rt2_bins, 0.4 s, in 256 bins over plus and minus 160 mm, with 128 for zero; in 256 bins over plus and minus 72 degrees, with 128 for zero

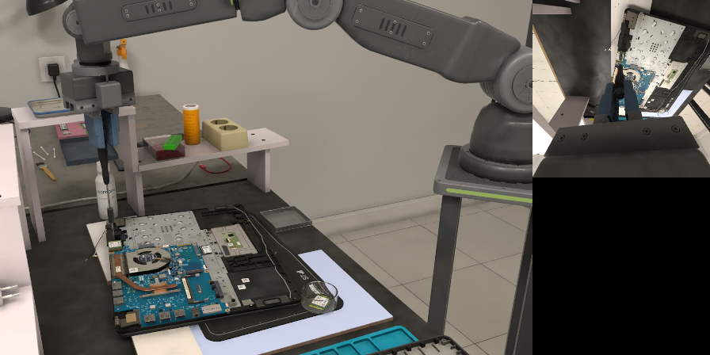R 595 191 209, 0 0 -100, -49 -87 0, 13. Camera 42 901 477, 34 -87 -36, -93 -36 0

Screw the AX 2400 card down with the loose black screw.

0 129 130 127 128 128 60 237
